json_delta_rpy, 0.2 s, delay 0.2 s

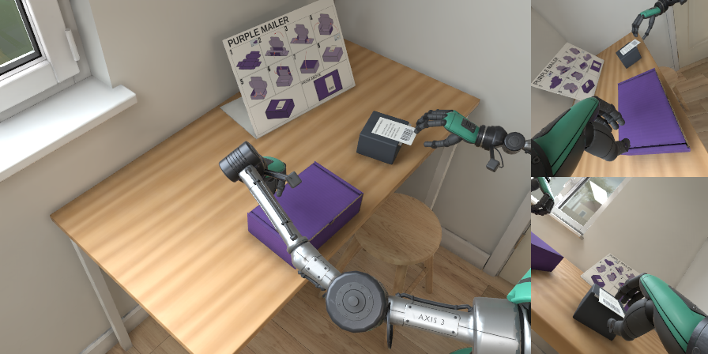R 579 -266 91, 70 26 -67, 62 24 75, 36, tips 15 21 125, 21 72 125, 4 73 125, -12 73 122, -28 75 109. L 656 230 156, -5 -1 -100, -38 92 1, 24, tips 15 -27 125, 21 -66 125, 4 -66 125, -12 -67 121, -27 -69 109. Base. Camera 122 747 1014, 50 -46 -73, -67 -74 0

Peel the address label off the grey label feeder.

{"right": {"position": {"x": 13.6, "y": 5.1, "z": -4.7}, "rotation": {"roll": 0.0, "pitch": 0.0, "yaw": -0.3}, "grip": 0.27, "thumb": {"thumb_x": 0.0, "thumb_y": 4.0, "thumb_z": 0.0}, "index": {"index_x": 0.0, "index_y": -4.0, "index_z": 0.0}, "middle": {"middle_x": 0.0, "middle_y": -4.0, "middle_z": 0.0}, "ring": {"ring_x": 0.0, "ring_y": -4.0, "ring_z": 0.0}, "little": {"little_x": 0.0, "little_y": -4.0, "little_z": 0.0}}}
